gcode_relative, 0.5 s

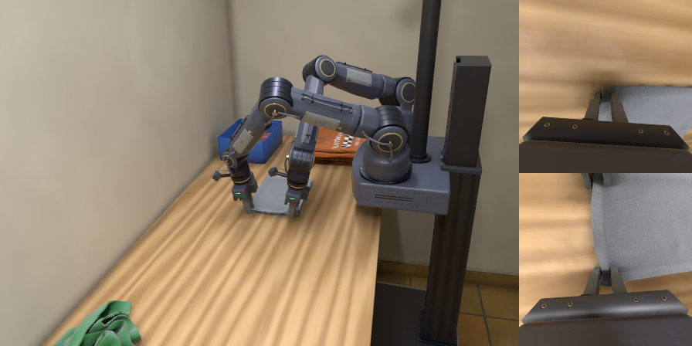R 363 177 17, 22 -18 -96, 5 -98 19, 18. L 515 186 16, -9 -19 -98, 6 -98 19, 19. Base. Camera -42 1522 809, 33 -85 -41, -94 -33 -5

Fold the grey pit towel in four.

T1 G91 G1 X0.5 Y-3.2 Z0.3 A-3.0 B-0.2 C0.0 S11.1
T2 G91 G1 X0.2 Y-3.6 Z0.3 A-3.4 B-0.5 C0.1 S11.2
